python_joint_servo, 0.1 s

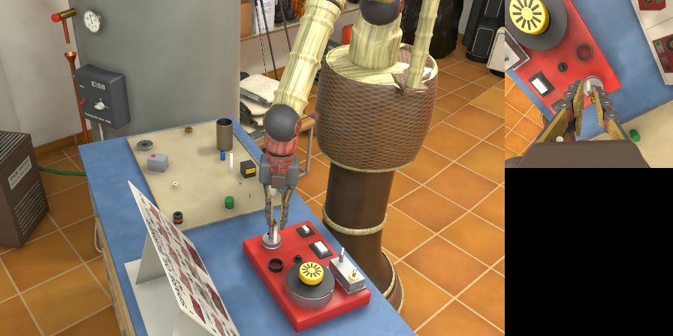R joints -52 44 26 69 0 42 -24, 455 549 157, 0 0 -100, 97 -24 0, 17. Torso joints 448. Base. Camera 685 1513 997, -14 -81 -57, -99 15 2
arm.servo_j([-0.912, 0.766, 0.446, 1.199, 0.000, 0.727, -0.415])
arm.gripper.move(0.017)
torso.move(0.448)
base.move(0.000, 0.000, 0.000)

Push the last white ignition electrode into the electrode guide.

arm.servo_j([-0.887, 0.705, 0.460, 1.253, 0.001, 0.722, -0.379])
